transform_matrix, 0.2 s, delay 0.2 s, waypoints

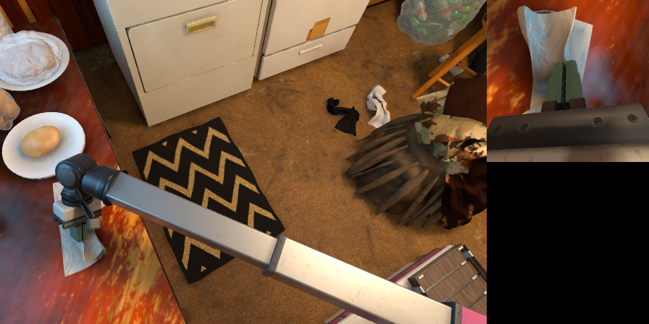R -956 904 809, -42 -52 -75, -80 -18 57, 2. Camera -736 585 1641, 29 34 -90, 87 -48 10
matrix: 0.428 -0.800 -0.420 -0.956 -0.838 -0.177 -0.517 0.904 0.339 0.573 -0.746 0.809; gripper: 0.002

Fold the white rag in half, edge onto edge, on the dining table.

matrix: 0.373 -0.814 -0.444 -0.956 -0.863 -0.130 -0.488 0.904 0.340 0.566 -0.752 0.797; gripper: 0.000
